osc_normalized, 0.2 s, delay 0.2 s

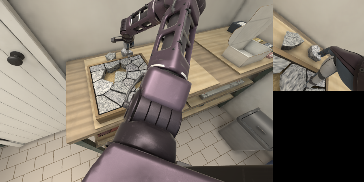R 307 -630 108, -8 -1 -100, 45 -89 -2, 81, tips 13 -11 103, 20 89 104, 5 90 105, -9 34 55, -18 33 50. Base. Head -72 54. Camera 72 -73 506, 18 -56 -81, -95 -30 0

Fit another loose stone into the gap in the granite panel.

[0.107, -0.168, -0.052, 0.007, -0.027, 0.081, -1.00, 0.000, 0.000, 0.000, 0.000, 0.000, 0.000, 0.000, 0.000, 0.000, 0.000, 0.000, 0.000, 0.000, 0.000, 0.000, 0.000, 0.000, 0.000, 0.000, 0.000]
